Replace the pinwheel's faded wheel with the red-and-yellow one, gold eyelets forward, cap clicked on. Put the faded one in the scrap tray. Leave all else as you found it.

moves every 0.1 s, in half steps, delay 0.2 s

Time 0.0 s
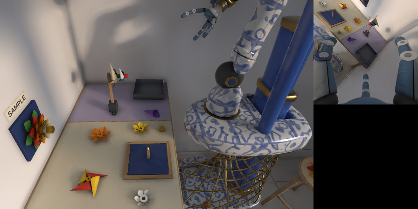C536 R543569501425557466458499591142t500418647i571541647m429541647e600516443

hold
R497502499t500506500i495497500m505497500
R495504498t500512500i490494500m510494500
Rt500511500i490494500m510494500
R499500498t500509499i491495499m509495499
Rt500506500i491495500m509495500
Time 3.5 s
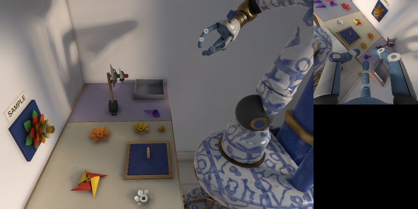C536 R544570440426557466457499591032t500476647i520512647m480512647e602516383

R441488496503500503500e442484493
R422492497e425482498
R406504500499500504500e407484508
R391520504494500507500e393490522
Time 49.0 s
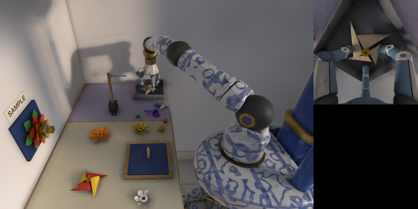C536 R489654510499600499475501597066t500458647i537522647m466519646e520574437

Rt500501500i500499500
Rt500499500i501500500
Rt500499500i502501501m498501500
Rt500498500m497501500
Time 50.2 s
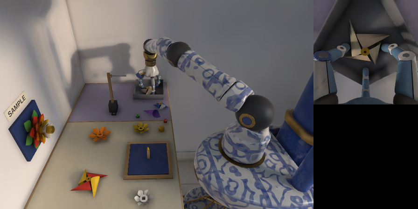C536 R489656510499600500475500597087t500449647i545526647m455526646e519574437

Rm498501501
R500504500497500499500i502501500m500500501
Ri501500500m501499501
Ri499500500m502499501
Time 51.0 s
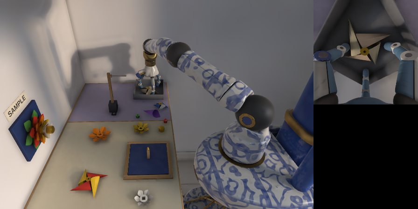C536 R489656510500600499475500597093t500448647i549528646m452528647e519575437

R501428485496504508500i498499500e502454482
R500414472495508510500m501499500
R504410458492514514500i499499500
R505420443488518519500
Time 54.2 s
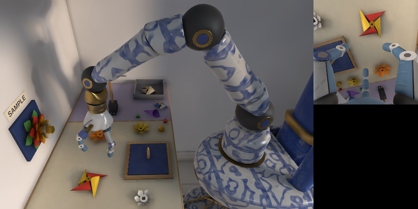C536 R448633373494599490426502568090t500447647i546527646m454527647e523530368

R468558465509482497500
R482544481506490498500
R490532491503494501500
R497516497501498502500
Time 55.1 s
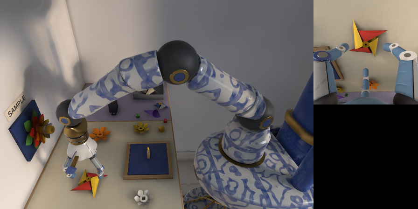C536 R439648362500600500416500554090t500447647i546527646m454527647e509545357

R500506500
R500512500
R500522500
R500532500
R500532500
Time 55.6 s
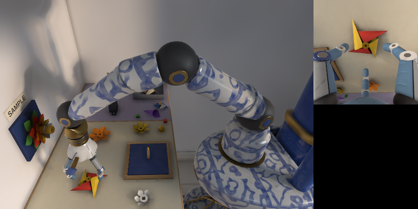C536 R438650362500600500416500554090t500447647i546527646m454527647e509546357

R500526500
R500516500
R500508500
hold
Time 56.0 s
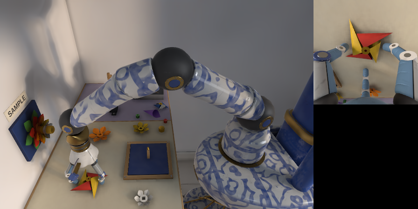C536 R438656362500600500416500554090t500447647i546527646m454527647e507549357

hold
Rt500502500i497498500m502499500
Rt500508500i493496500m507496500
Rt500512500i489494500m510494500
Rt500512500i490494500m510494500
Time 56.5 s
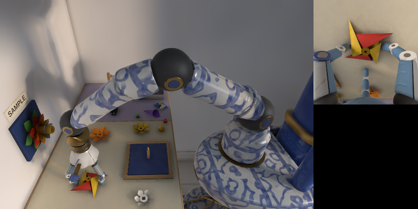C536 R438657362500600500416500554088t500448647i545526646m455526647e506550357

R500500500t500500499i499499500m503498500
Rt500502499i497496499m501499499
Rt500502499
Rt500505499i495495499m502499499
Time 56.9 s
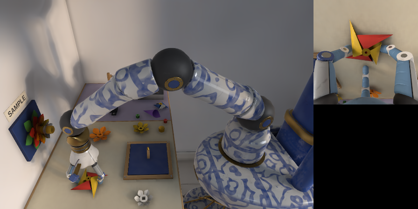C536 R438657362500600500416500554072t500455647i539524647m464521647e506550357

Rt500505500m502499500
Ri496495500
hold
hold
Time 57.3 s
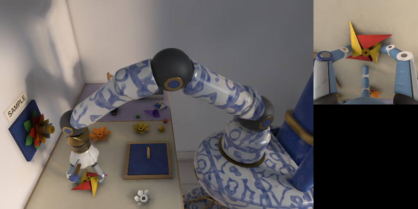C536 R438657362500600500416500554070t500456646i538523646m465520646e506550357

R500494500
R501486502500502500500
R504470505498504501500
R509450507496506501500
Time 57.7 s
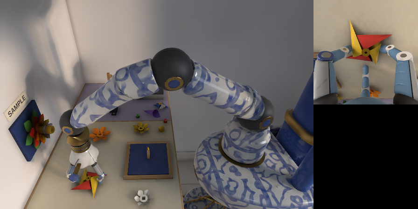C536 R438656362500600500416500554069t500456647i538523647m466520646e506549357

R516432515495512504500
R523422521491518505500
R529426528488524507500
R532434535486528507500
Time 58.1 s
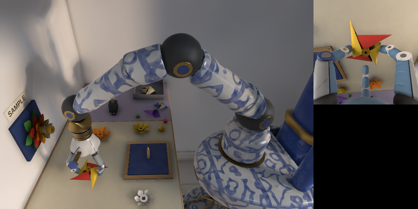C536 R441644365497600497420500560069t500456647i537523647m466520646e511542359

R536446540484530508500
R537458542484530510500
R537468542484532510500
R537476542484532510500i498495499
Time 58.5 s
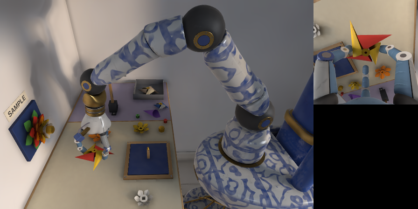C536 R448631372488598487434502576068t500456647i537522647m466520646e523530366

R534482545484530510500
R534484545484530508500
R532486546484532508500
R531490548484530510500
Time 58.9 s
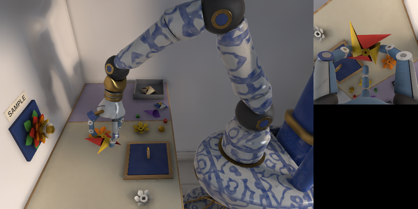C536 R455625382476595479454508588068t500456647i538522647m466520646e534522373

R529490551485530512500
R527492556485532512500
R522494560485532512500
R518494566485530512500
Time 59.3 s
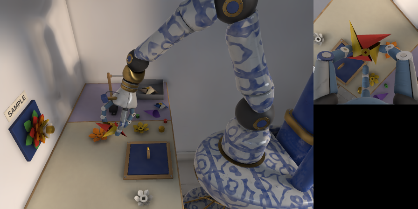C536 R462623393463590475475516595068t500456647i538521646m466520646e542518379

R516494573487530511500
R514496584490532512500
R510498592491530510500
R510500598493528505500
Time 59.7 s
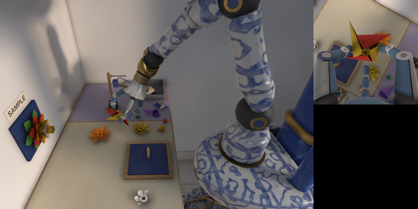C536 R465621408450583476496525597068t500457647i538521646m466520646e546517384

R517502600496526499500
R526504599500524494500e478514521
R535506596502522487500
R544506590502520482500
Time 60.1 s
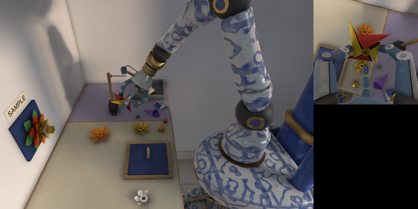C536 R468621430443581483516530594068t500457647i538521646m466520646e543519391

R552508585503518486500
R557508579504518492500
R552508566503516503500
R540506551501510515500
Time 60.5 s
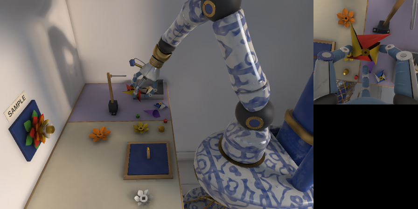C536 R479623450450586492532527591068t500457647i538521646m466520646e539521395

R528506537499508526500
R515506524500506534500
R505504513500504536500i496497499
R496502508500502536500
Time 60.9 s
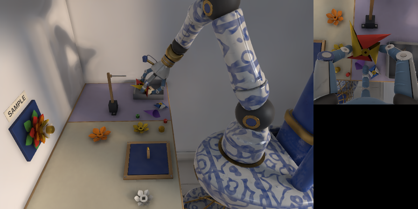C536 R486625461438579497535532588068t500457647i538521646m466520646e541523402

R491502505499502539500
R489502504499500539500
R487504505499500537500
R484504502499500537500
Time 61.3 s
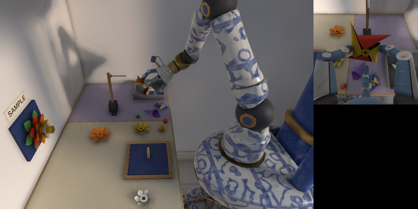C536 R485625463419558498527540587068t500457647i537521646m466520646e542526411

R481504501499500539500
R481502501499502539500
R478502499499502539500
R476504498499500537500
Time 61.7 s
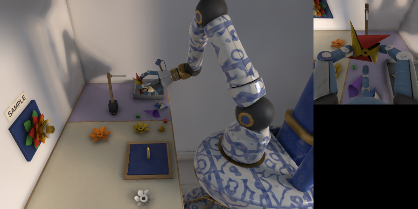C536 R481625463406534497514547587068t500457647i537521646m466520646e540533421

R477504500499500532500e481554541
R479502501500500528500
R485502499499500522500i498496500
R491502499498500513500
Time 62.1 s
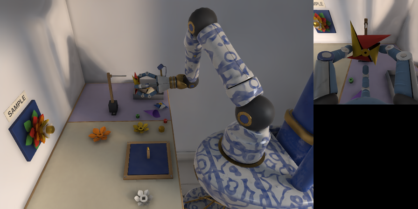C536 R476625463400509498502549587068t500457647i537521646m466520646e537544431

hold
R499500498501500502500
hold
hold
